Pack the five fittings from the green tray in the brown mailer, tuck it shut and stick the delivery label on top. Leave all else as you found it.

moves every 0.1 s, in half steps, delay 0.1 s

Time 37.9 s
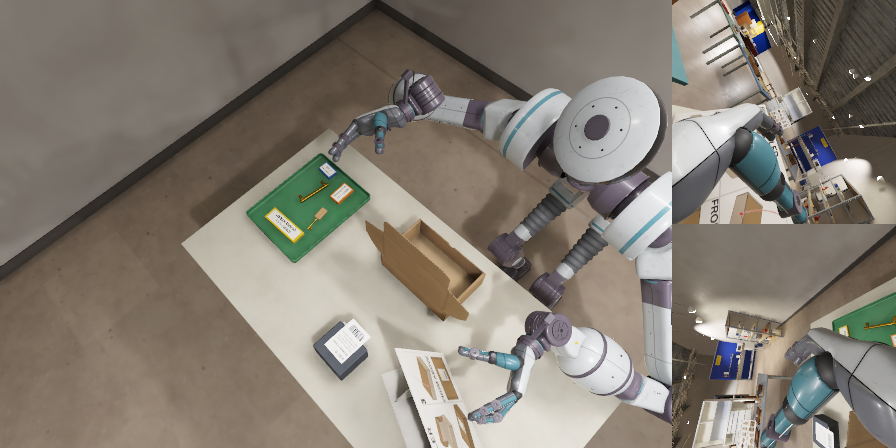C562 R486766445461491408416543532119t521486652i530630654m506630655e530850554 L547804302401489492493496600119t521513652i530370654m506370654e687871300

hold
R500496500 L500496500e494510509
R501490502e504484509 L500488500e482534531
R501480502e508470516 L501480502e471546550
R501500502e499502498 L499500503500500500500
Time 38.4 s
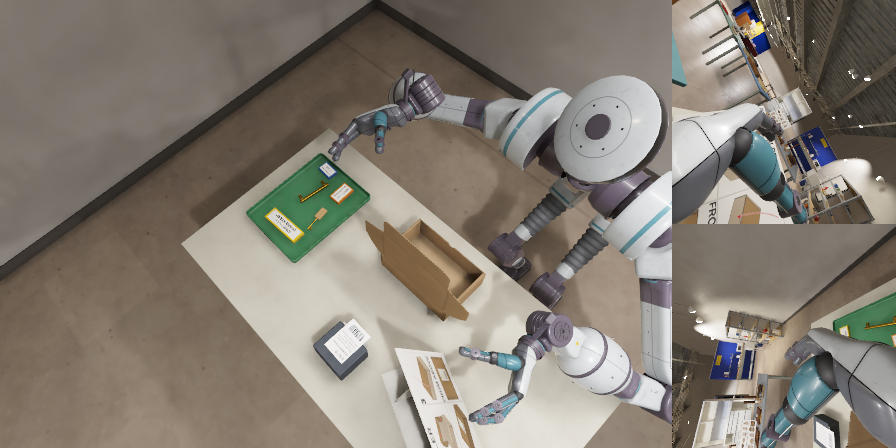C562 R486765444461491408416543532119t521486652i530630654m506630655e530849554 L547802302401489492493496600119t521514652i530370654m506370654e685873302

Re494504492
hold
hold
hold
L511500498498506497500t500499500i500501500m500501500
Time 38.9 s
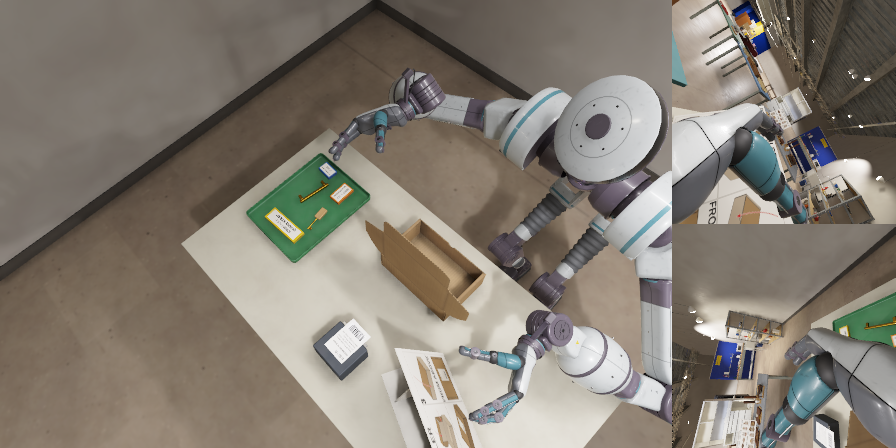C562 R486765445461491408416543532119t521486652i530630654m506630655e530849554 L547802302401489492493497600119t521514652i530370654m506370654e685873302

L527496494497514492500t500496501i500504501m500504500
L556490487496526486500t500493501i500507501m500508500e619446484
L578486484493536483500t500491501i500509501m500510500e654434497
L578486487492536484500t500490500i500510500m500511500e653424502
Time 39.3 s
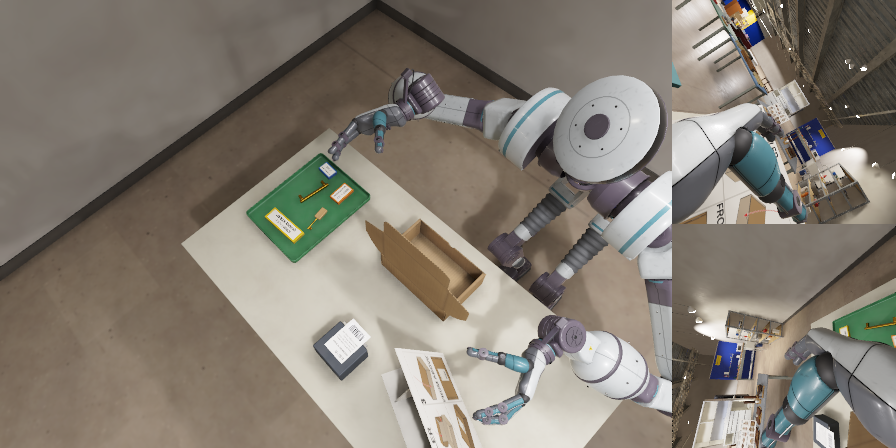C562 R485765445461491408416544532119t521486652i530630654m506630655e530849554 L553802301400495502503499600115t522510653i530375655m506374654e698867300

L565488490493530486500t500489500i500510500m500511500e629420503
L556492490493526486500t500489500i500510500m500511500e613418507
L554492491493522486500t500489500i500510500m500511500e601418512
L553492494494520487500t500489500i500511500m500511500e586432517
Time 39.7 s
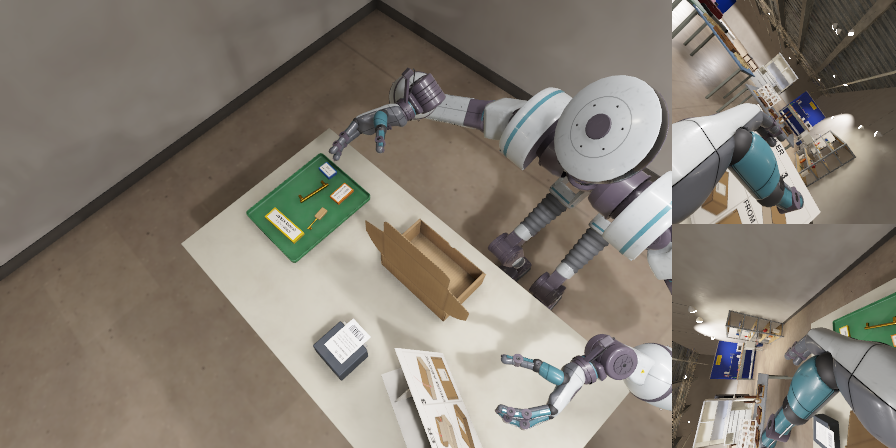C562 R486765445461491408416543531119t521486652i530630654m506630655e530849554 L567800300404507525526502597088t522496653i530388655m506388654e727851301

L552494495495516489500t500489500i500510500m500511500e569452521
L551496493495514489500t500489500i500511500m500511500e555472526
L552496492494514487500t500490500i500511500m500511500e546496530
L574500492492514484500t500491500i500511500m500511500e537540545
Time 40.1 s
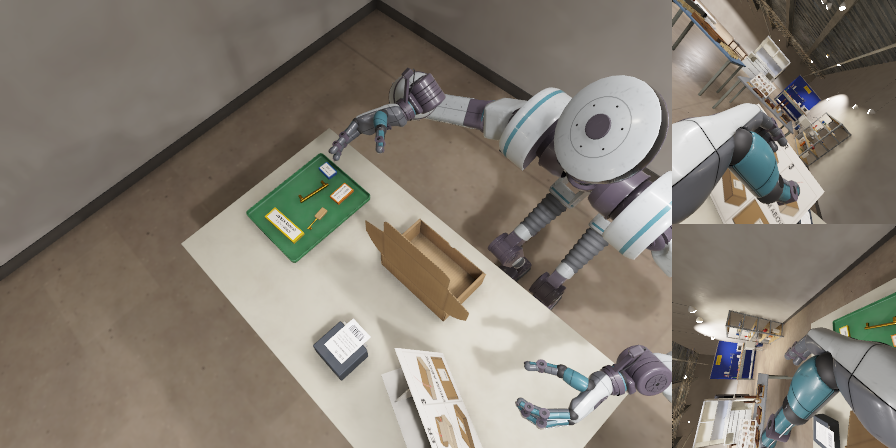C562 R486765445461491408416543531119t521486652i530630654m506630655e530849554 L579799299409516537538503592061t522483653i530401655m506402655e743840305

L598508493490512481500t500491500m500510500e538564561
L607516494488506479500t500491500i500506500m500505500
L598520495490500481500t500500499m500501500
L570518497493498486500t501491498i500511498m500505499
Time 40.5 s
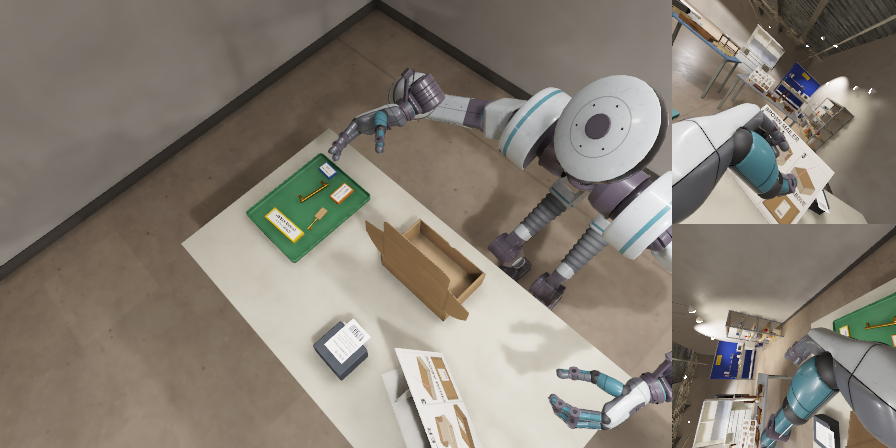C562 R486765445461491408416543531119t521486652i530630654m506630655e530849554 L598801298414531542545504589039t522472653i530412655m506414655e751851317

R497502499 L541512497494496492500t500499500i500502500m500502500
L518506498497498495500t500498501
Lt500498500i500501500m500501500
Lt499500500i500499500m500499500
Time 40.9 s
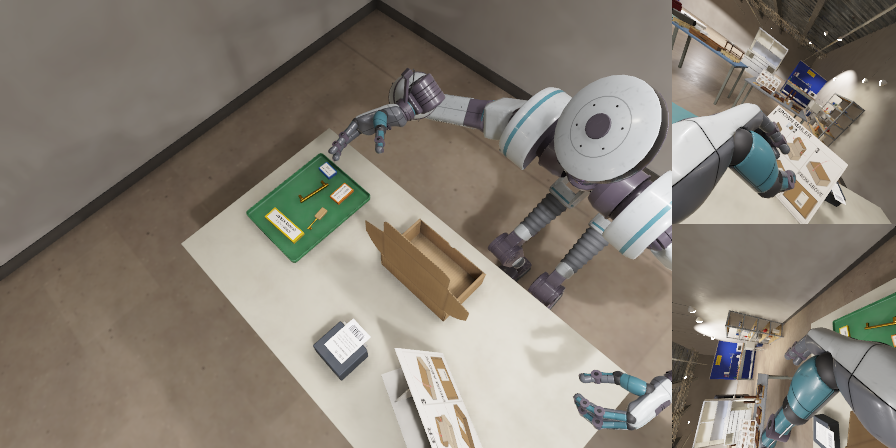C562 R486765445461491408416543532119t521486652i530630654m506630655e530849554 L609804297416538538543505590032t522469653i530417655m506416654e754857324

Li500499500
hold
B499497501
B499492502
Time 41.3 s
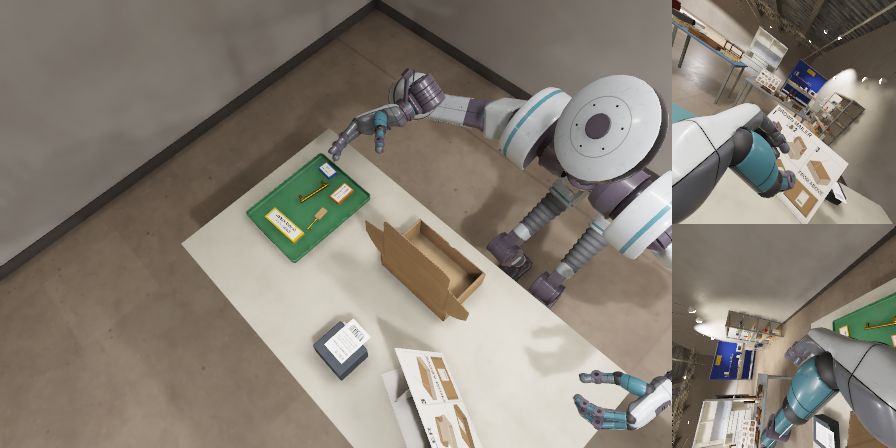C562 R486765445461491408416543532119t521486652i530630654m506630655e530849554 L609804297416538539544505590032t521468653i530416655m506415654e754857324

B498486504
B496480506
B495475507
B495471508
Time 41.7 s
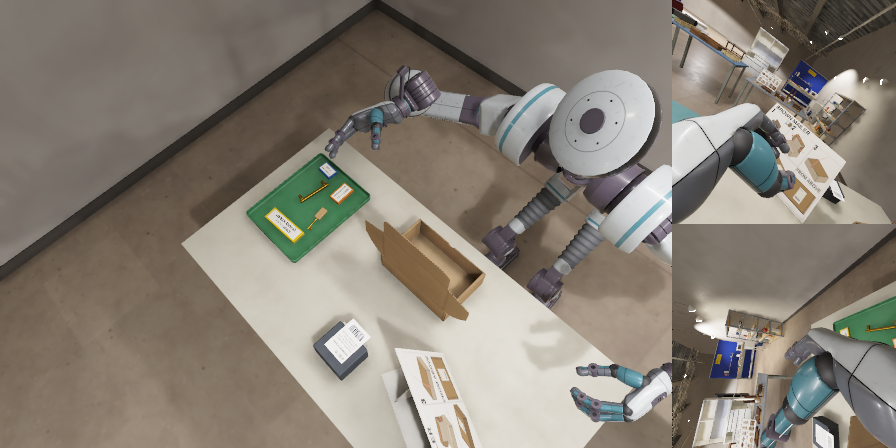C562 R483765448462491408415543531119t521486652i530630654m506630655e526849558 L608804302416538538542505590032t521468653i530416655m506415654e753857330

L500500500 B494467509
B494465510
B494464510
B494464510
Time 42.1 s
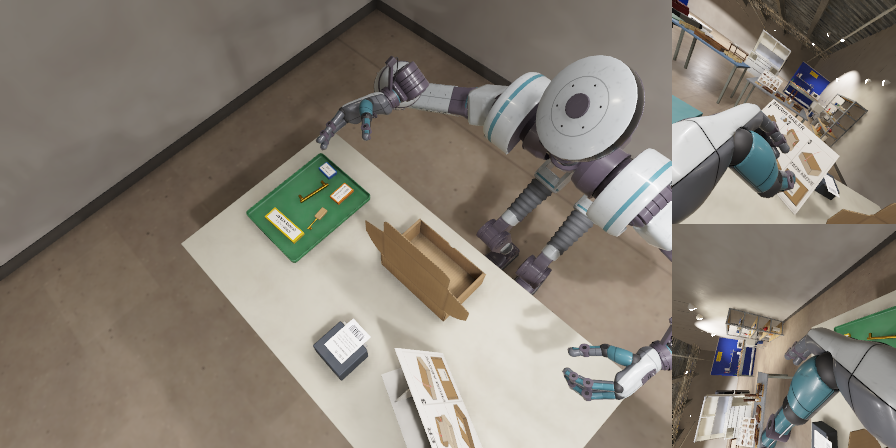C562 R477765456465491407414543528119t521486652i530630654m506630655e517849566 L606804314415538535540505592032t521468653i530416655m506415654e750857345

B494465510
B494466510
B494469509
B495473508
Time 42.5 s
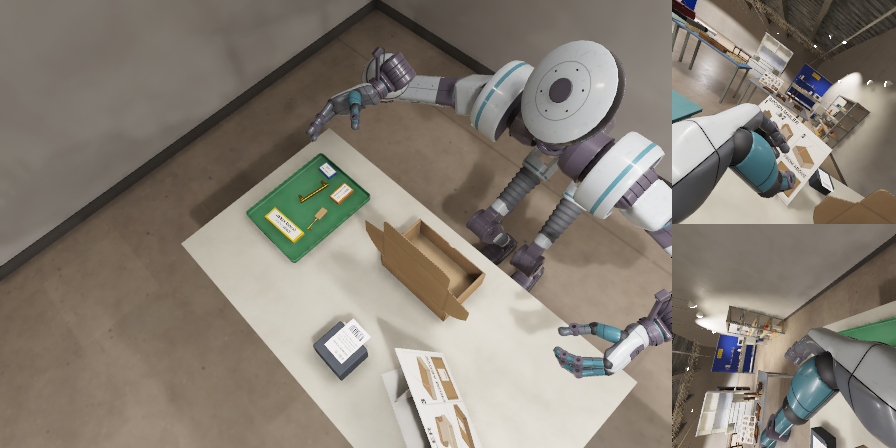C562 R470765464467491406414544526119t521486652i530630654m506630655e507849576 L603804326414538532537505593032t521468653i530416655m506415654e746857361

B496477506
B497482505
B498488503
B499494502
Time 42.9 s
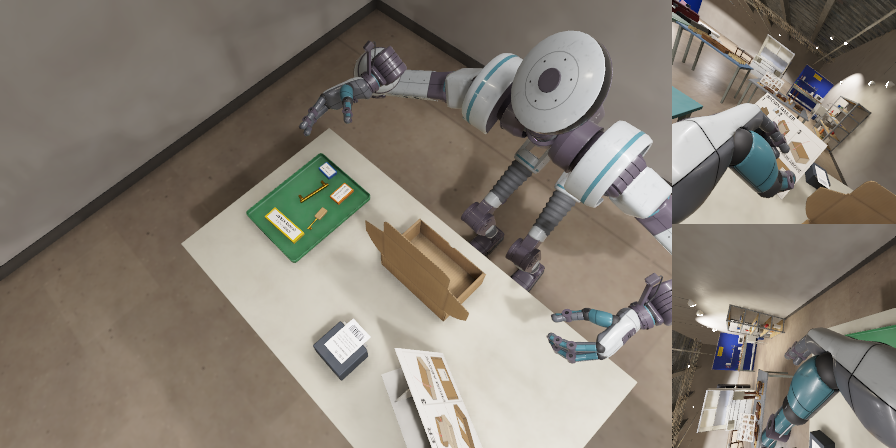C562 R465765469469491405413544524119t521486652i530630654m506630655e500849582 L601804333413538531535505593032t521468653i530416655m506415654e743857372

hold
hold
hold
hold
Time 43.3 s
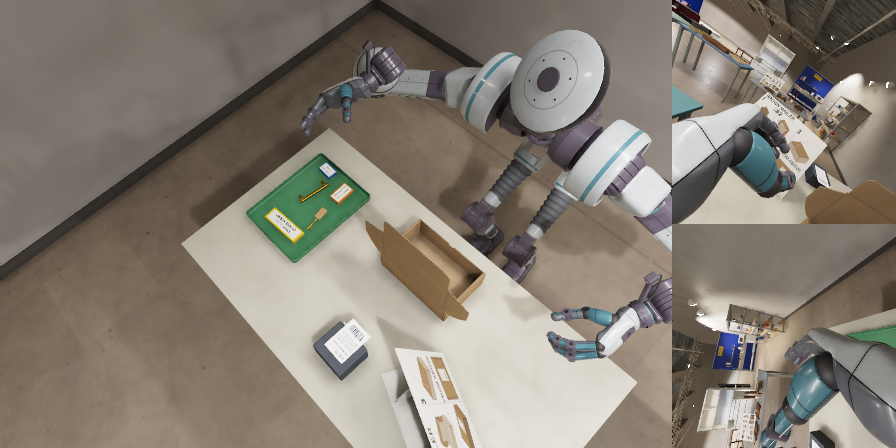C562 R465765469469491405413543524119t521486652i530630654m506630655e499849582 L601804333413538531535505593032t521468653i530416655m506415654e743857374

hold
hold
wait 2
R500498500 L500496500
R501490502e504484509 L500490500e497496499
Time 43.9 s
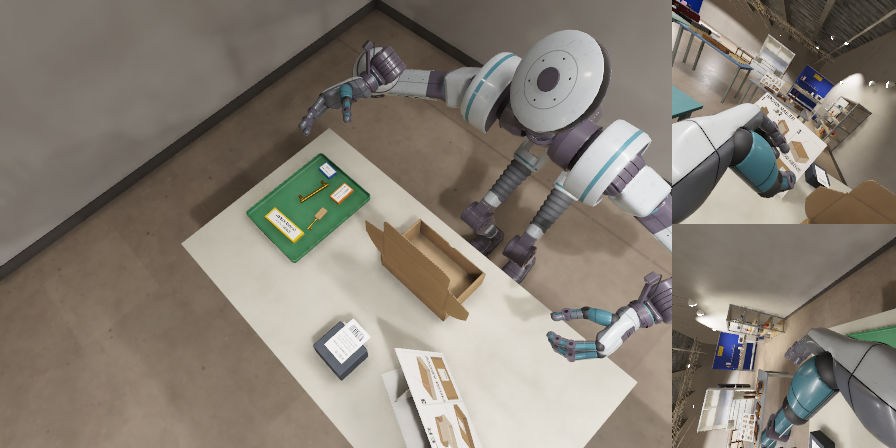C562 R465765469469491405413543524119t521486652i530630654m506630655e499849582 L601804333413538531535505593032t521468653i530416655m506415654e743857374

R501478502e505468516 L501480502e494490499
R501470502e507460517 L501470502e494482499
R501464502e507454514 L501464502e494472499
R501456502e506446513 L500456500e496464498
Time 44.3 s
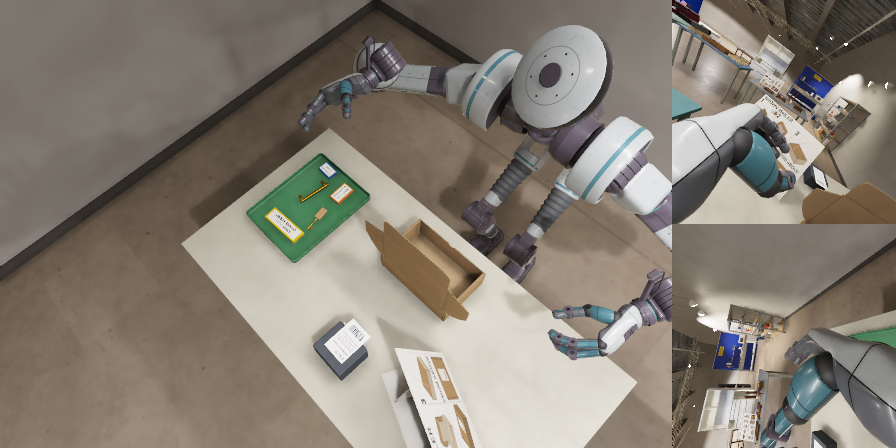C562 R465761470469491405413543524119t521486652i530630654m506630655e500843585 L601800334413538531535505593032t521468653i530416655m506415654e742855373

R500448500e503438515 L500448500e496458493
R500442500e501428516 L500442500498500501500e495454489
R500448500e502438513 L500448500e496458493
R500452500498500501500e504446509 L500452500e497460495
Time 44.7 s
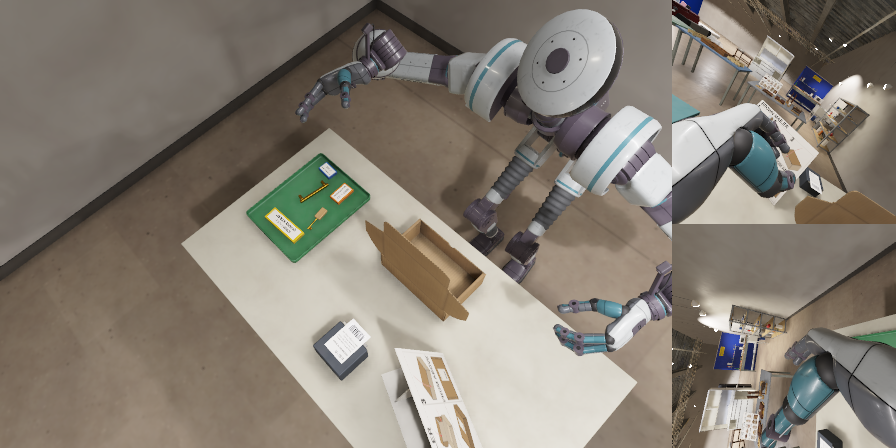C562 R465750470469491405413543524119t521486652i530630654m506630655e500829588 L601788334413538531535506593032t521468653i530416655m506415654e741846372

R500456500e503452508 L500456500e497460495
R501462502e503458505 L500462500e496466498
R501462502e503458505 L500462500e496466498
R500460500e502454503 L500460500e496464498
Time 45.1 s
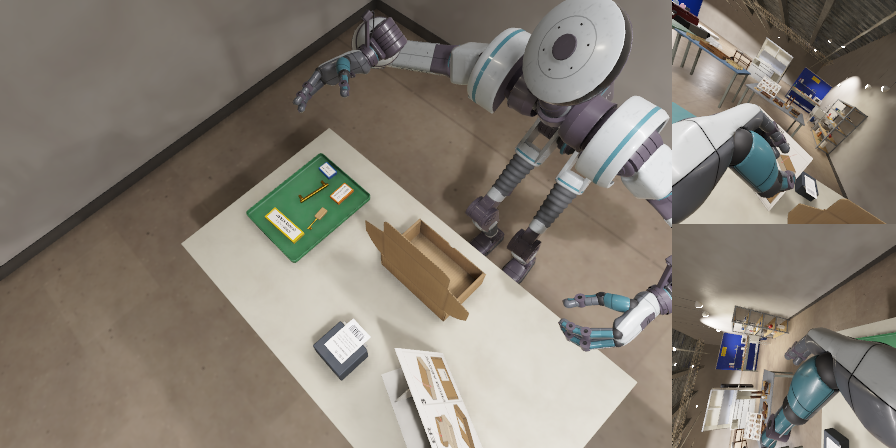C562 R465740470469490405413543523119t521486652i530630654m506630655e501819590 L601779334413538531535506593032t521468653i530416655m506415654e740838371

R500460500e502454503 L500460500e497464499
R500458500e503452505 L500458500e496462498
R501456502e503452505 L500456500e497462499
R501454502e503452505 L500454500e497460499
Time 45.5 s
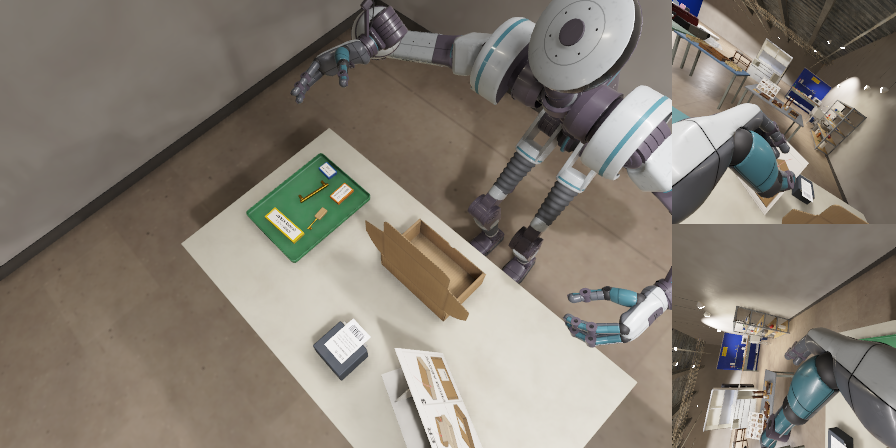C562 R465731470470490405413543523119t521486652i530630654m506630655e502809591 L601770334413538531535506593032t521468653i530416655m506415654e739830370

R501454502e503452505 L500454500e497460499
R503454501e503450505 L501454502e497458499
R502454499e505452504 L501454502500500500500e498460501
R500454500e507454503 L501456502e497460502
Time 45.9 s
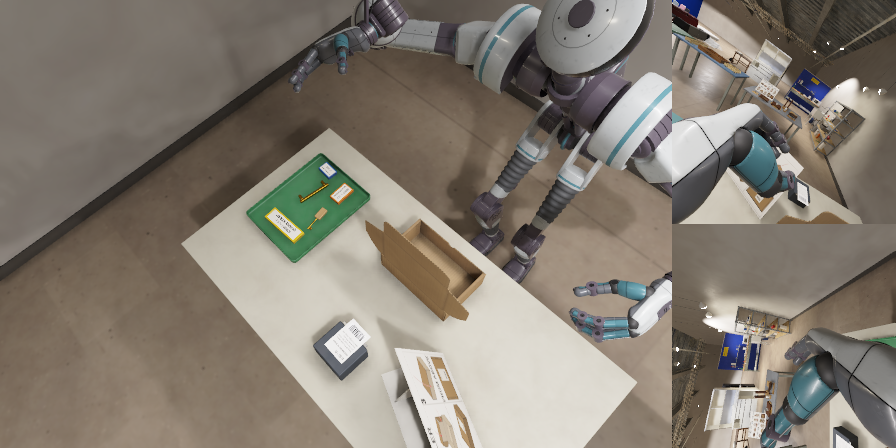C562 R466721470470490405413543523119t521486652i530630654m506630655e502798592 L601760334413538531535506593032t521468653i530416655m506415654e738821370

R501454502e508452504 L500456500e497458502
R501454502500500500500e509452506 L500454500e497458502
R501452502e509450506 L502452499e497456502
R500456500e510450508 L502456499e498458504
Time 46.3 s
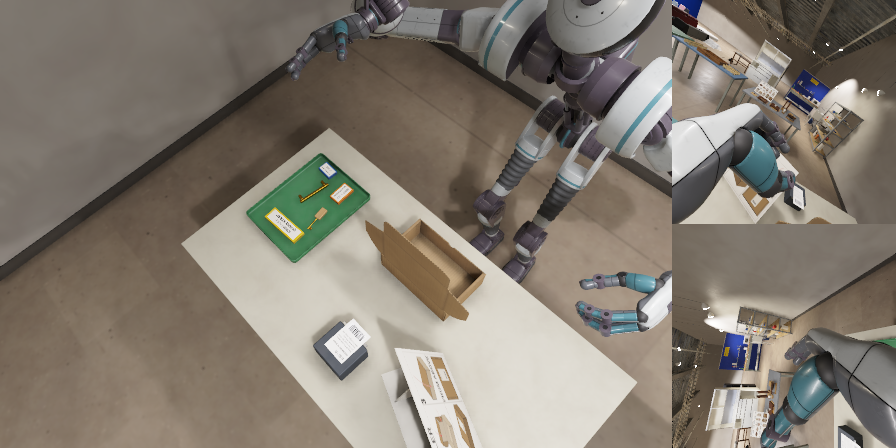C562 R466711470470489405413543523119t521486652i530630654m506630655e504788593 L601750334413538531535506593032t521468653i530416655m506415654e738812370

R500458500e510450508 L500456500e498458504
R500462500e512452507 L498460501e499460506
R499470498e514458507 L500470500e499464510
R496482498502500499500e517468508 L499480498e499472513
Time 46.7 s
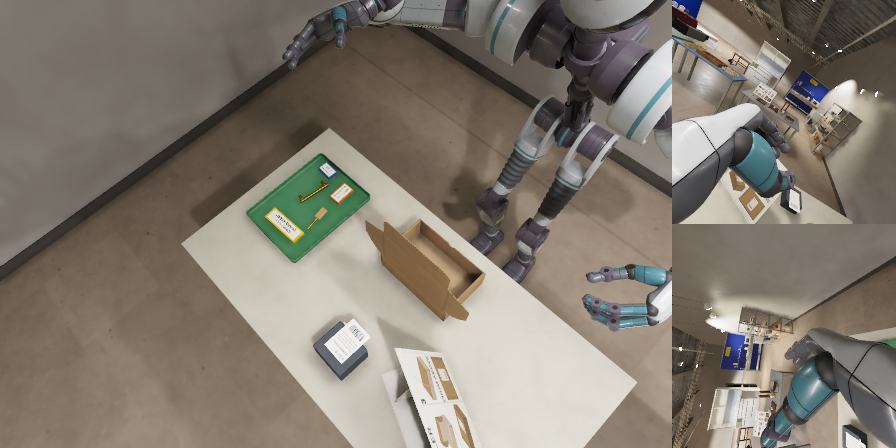C562 R466702470470489405413543523119t521486652i530630654m506630655e506778594 L602741334413538531535506593032t521468653i530416655m506415654e737803371

R495494496e512476507 L496492498502500499500e497484507
R497504495e504486507 L496502498e497494502
R498506497502500499500e499494503 L498506497501500497500e499500498
R500494500
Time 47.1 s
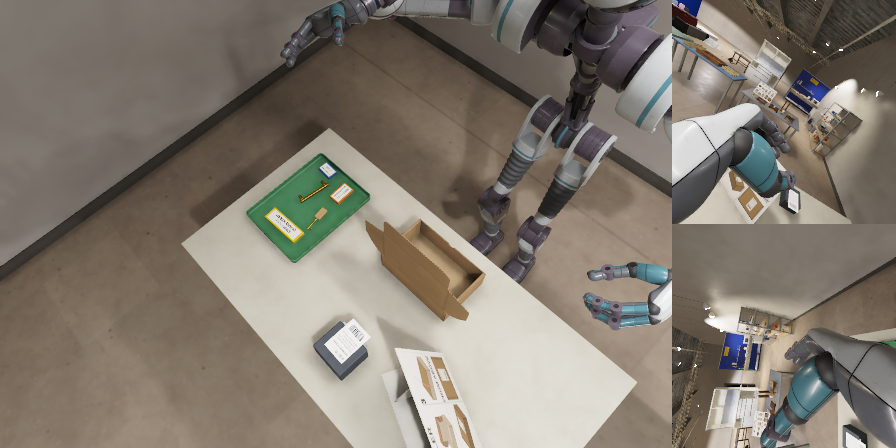C562 R465701469470491405413543524119t521486652i530630654m506630655e509773596 L601739334413538531536505593032t521468653i530416655m506415654e737800373

hold
hold
hold
hold
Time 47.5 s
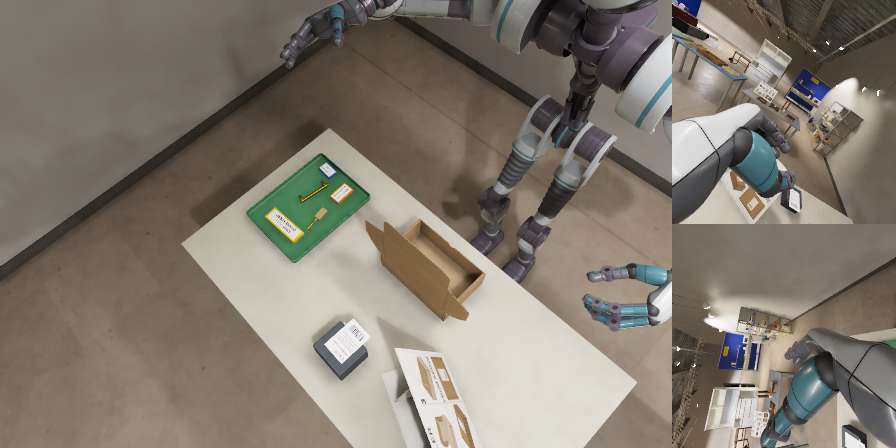C562 R465701469470491405413543524119t521486652i530630654m506630655e509773596 L601739333413539531536505593032t521468653i530416655m506415654e736799373

R501500497499498498500
R503504493499496496500
R504508488498494494500
R503510483497490492500e500502500
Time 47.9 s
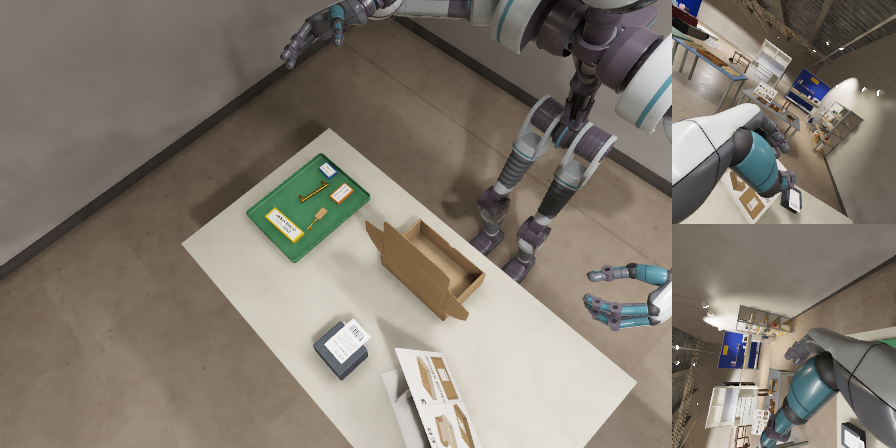C562 R465701469471491405413545522119t521486652i530630654m506630655e509773595 L601739333413539531536505593032t521468653i530416655m506415654e736799373

R504514481496488491500e502502503
R506516477495486489500e503506501
R508518473494482487500e502510496
R510520472493480486500e502510496 L500500500
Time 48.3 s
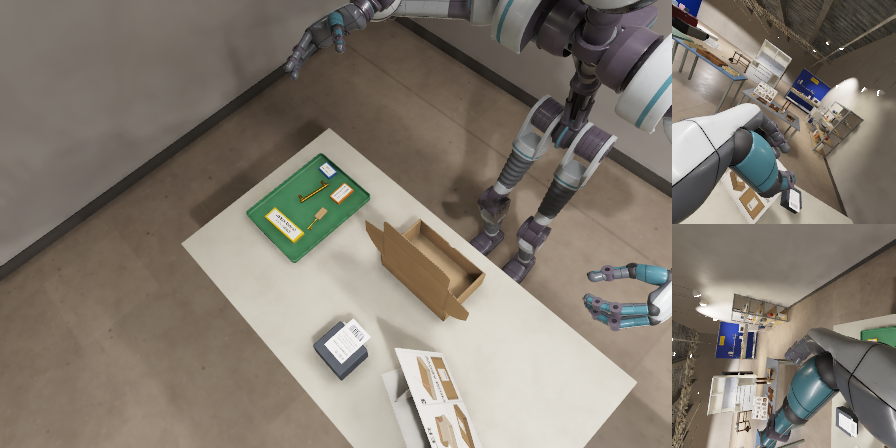C562 R466704464478490403415551514119t521486652i530630654m506630655e509774595 L601739333413539531536505593032t521468653i530416655m506415654e736799373

R511522469491480482500e503510498
R514518467490478481500e502510496
R517518467488476479500e502510496
R515520468486476476500e502514496
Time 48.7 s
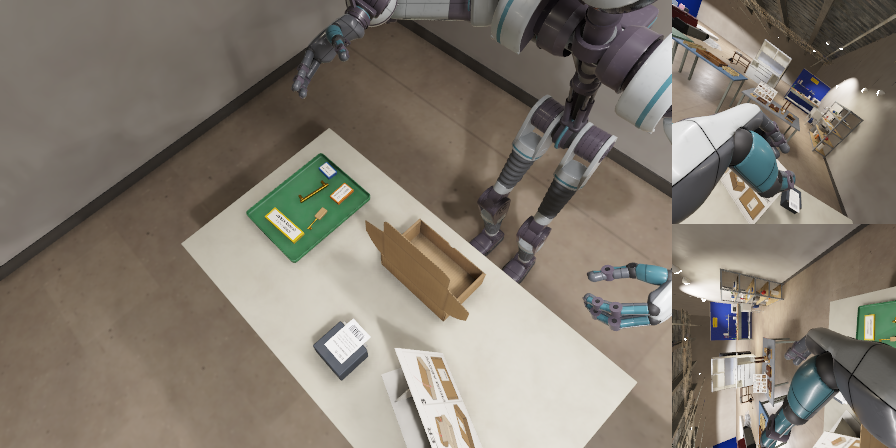C562 R469708457492485402421562497119t521486652i530630654m506630655e509776594 L601739333413539531536505593032t521468653i530416655m506415654e736799373

R515516468482474473500e504516495
R515510471480474470500e504516495
R511508473478474467500e506516494
R509504477475476466500e506518494
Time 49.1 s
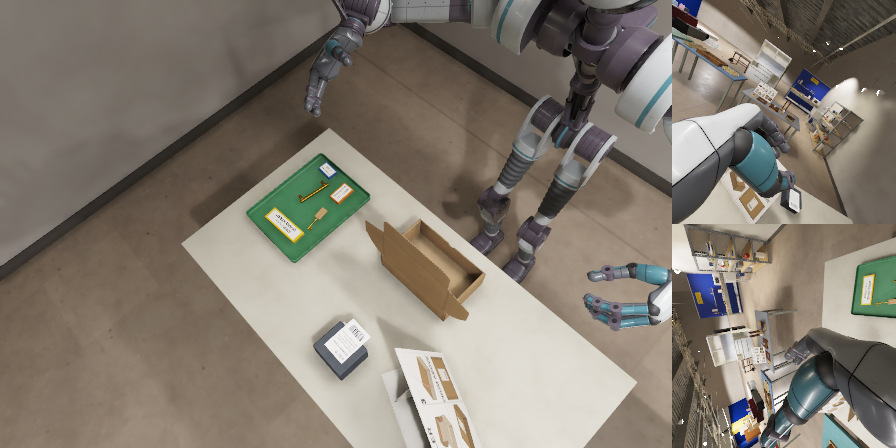C562 R473711450505473404438574475119t521486652i530630654m506630654e510780593 L601739333413539531536505593032t521468653i530416655m506415654e736799373

R504498481471478464500e507520496
R496498483469478461500e506522494
R488492489468480459500e507520493
R475492495466484456500e507522493
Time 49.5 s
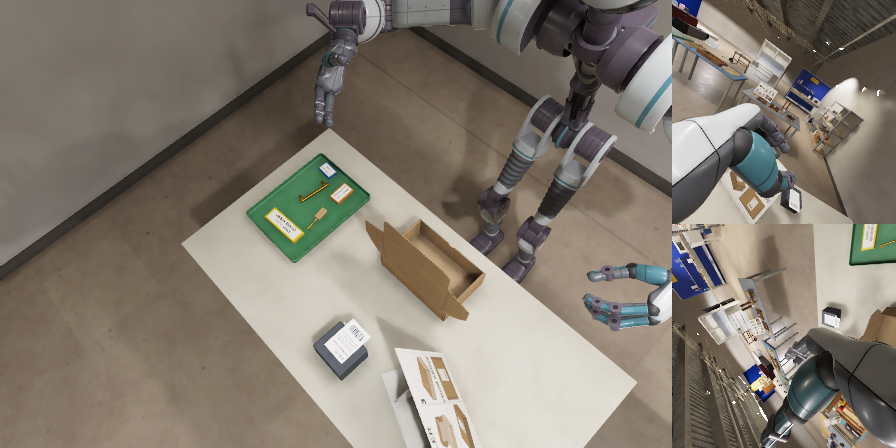C562 R474710446510451413465580451119t521486652i530630654m506630654e511784591 L601739333413539531536505593032t521468653i530416655m506415654e736799373

R464492500464488452500e509524492
R451496506464490449500e509526492
R438494512462494451500e509526489
R425504516463498448500e510530486
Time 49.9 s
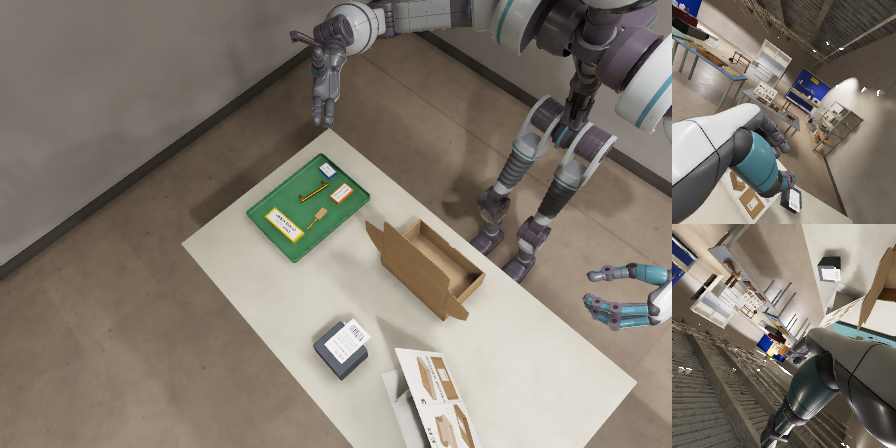C562 R466707447497429430498570429119t521486652i530630654m506630654e512788590 L601739333413539531536505593032t521468653i530416655m506415654e736799373

R412514520462500446500e509532484
R403526524462504443500e510530486
R392542526465508439500e512530485
R387558529466510438500e512530485
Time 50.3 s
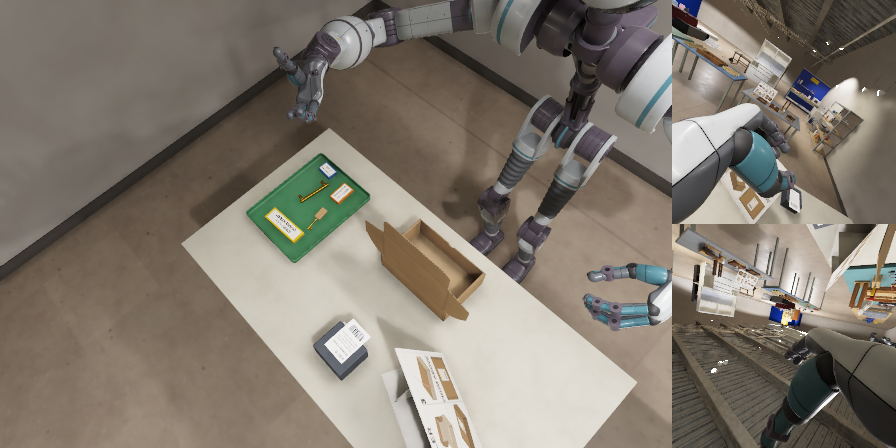C562 R446710452466419452521543412119t521486652i530630654m506630654e514794587 L601739333413539531536505593032t521468653i530416655m506415654e736799373

R386578530470512436500e512530485
R386600530473514434500e513530487
R390616530476516434500e513528487
R398638527479518432500e513528487
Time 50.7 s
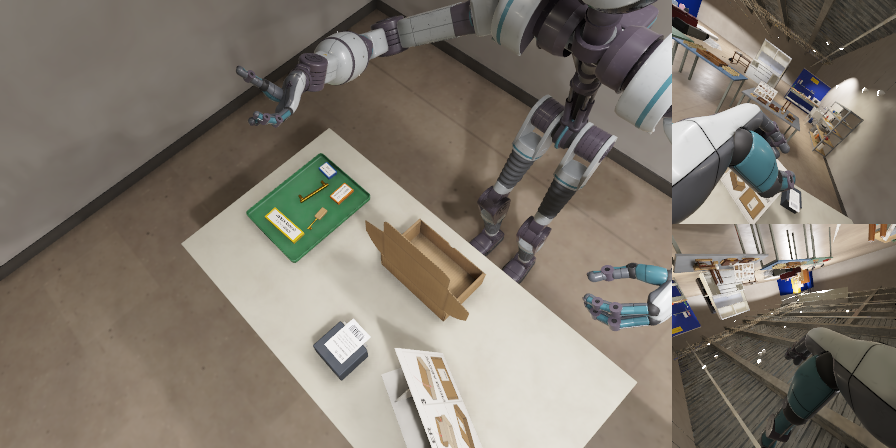C562 R420726460428436474526510404119t521486652i530630654m506630654e517801583 L601739333413539531536505593032t521468653i530416655m506415654e736799373

R408654525482518430500e514526486
R423668522486516428500e514524486
R440678518489514428500e513524487
R459690515490514427500e513526487
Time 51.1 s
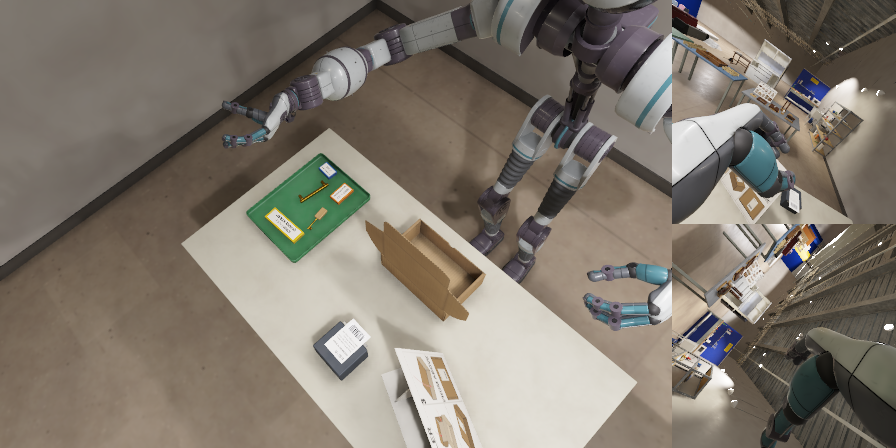C562 R399760467403477491513486402119t521486652i530630654m506630654e520807580 L601739333413539531536505593032t521468653i530416655m506415654e736799373

R477690513493512428500e513524487
R496688508494510430500e513522487
R508682504494508430500e509518484
R511658505487510430500e501512480
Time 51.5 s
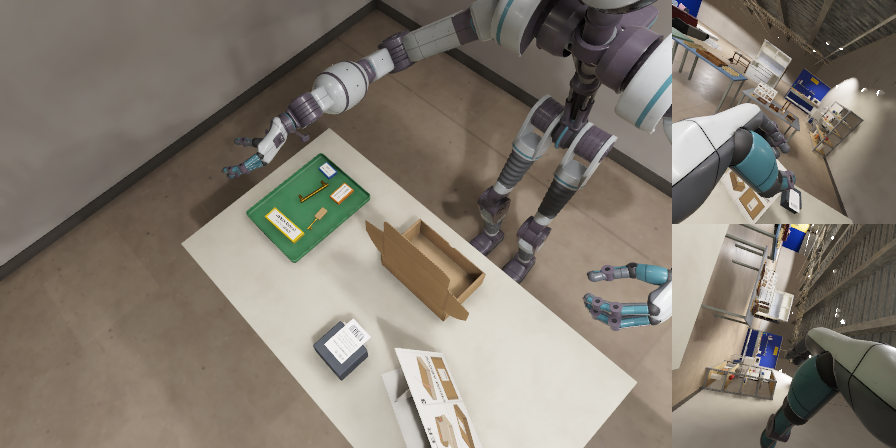C562 R394804470404528499494478403119t521486652i530630654m506630654e523813577 L601739333413539531536505593032t521468653i530416655m506415654e736799373

R503624505477514429500e491502475
R498600501473516429500
R501582497471518431500
R507570493470518433500e481496472
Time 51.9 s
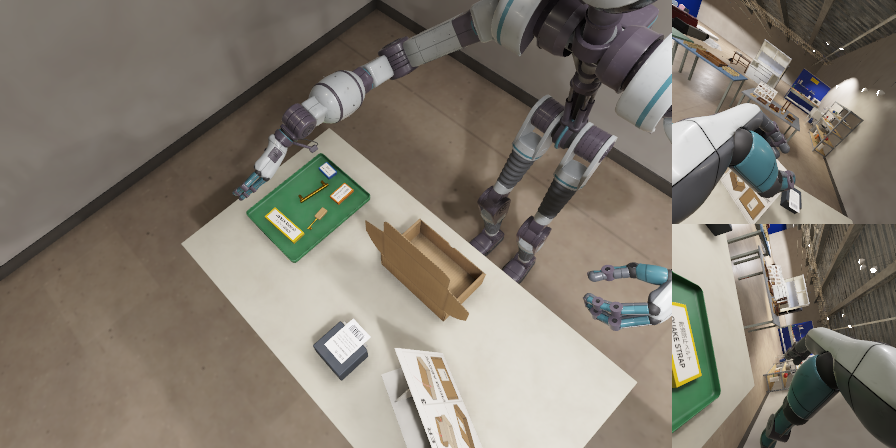C562 R396835471430571499472472408119t521486652i530630654m506630654e522814572 L601739333413539531536505593032t521468653i530416655m506415654e736799373

R515560490471516438500e481492474
R518548488473516441500e482492476
R521536484475514444500e483494475
R522532483476512446500e486496476
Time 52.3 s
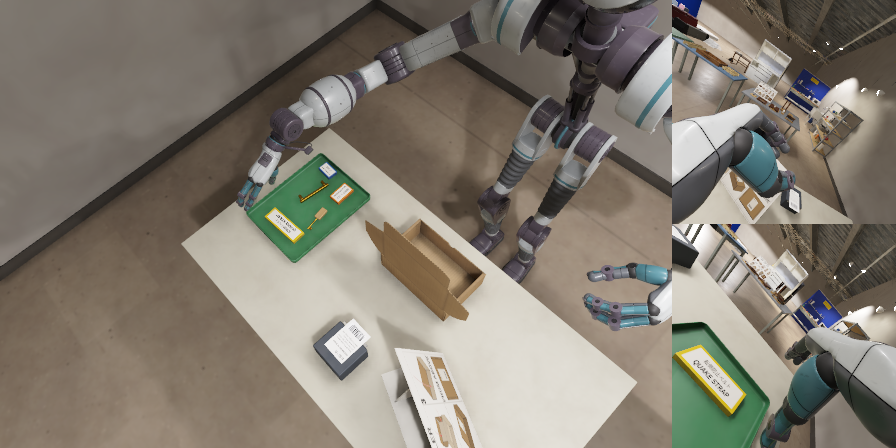C562 R401849468469594487447472420119t521486652i530630654m506630654e519813566 L601739333413539531536505593032t521468653i530416655m506415654e736799373

R521520481477512451500e487494477
R521512481479510454500e488492479
R521508481482508459500e490494481
R518504483483508463500e491496482
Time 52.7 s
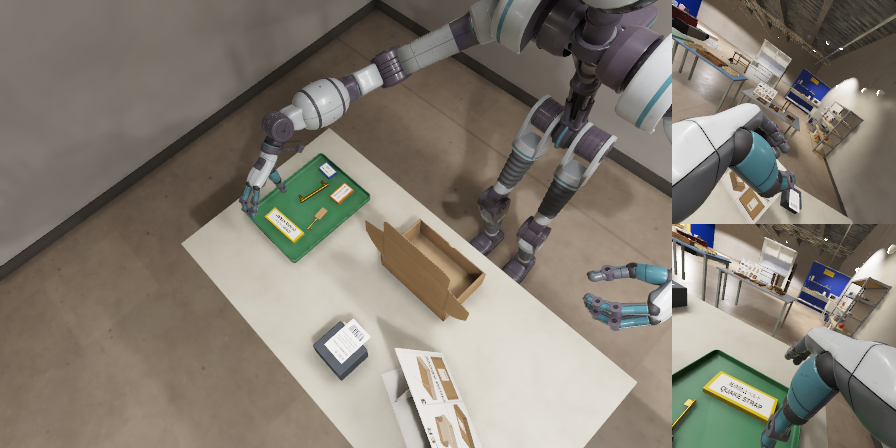C562 R407854463503596472432482429119t521486652i530630654m506630654e516812561 L601739333413539531536505593032t521468653i530416655m506415654e736799373

R516500485482508466500e490496485
R514498486485506469500e491494487
R513498487488504474500e492496488
R509494489490504478500e492496488
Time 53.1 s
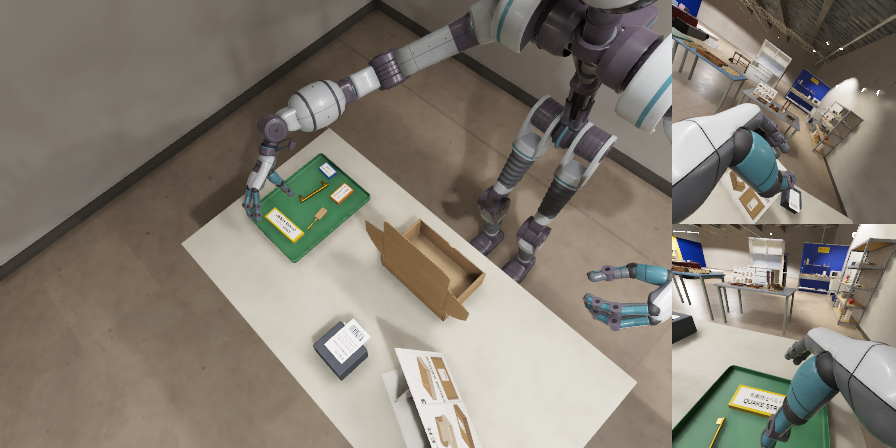C562 R412854459525588459424492435119t521486652i530630654m506630654e514811557 L601739333413539531536505593032t521468653i530416655m506415654e736799373

R509496492492504481500e496498491
R506494494493502486500e497498492
R504496495496502491500e497498495
R503500498498500494500
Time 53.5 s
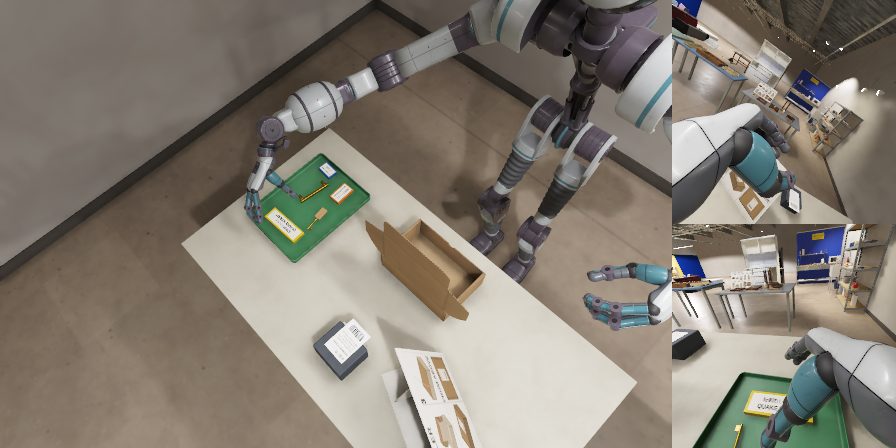C562 R415853457536581453422498437119t521486652i530630654m506630654e513811555 L601739333413539531536505593032t521468653i530416655m506415654e736799373

hold
hold
hold
Ri499500500m500497500
Ri497500500m500476497
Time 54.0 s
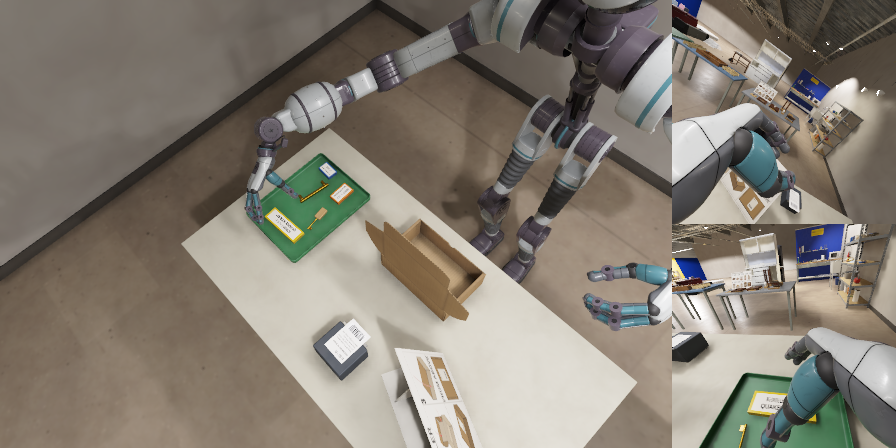C562 R415853456538579452422500437119t521486652i530630654m506630654e512810555 L601739333413539531536505593032t521468653i530416655m506415654e736799373

Ri494500500m501443479
Ri493500499m502432451
Rm502452445
Rm502481461
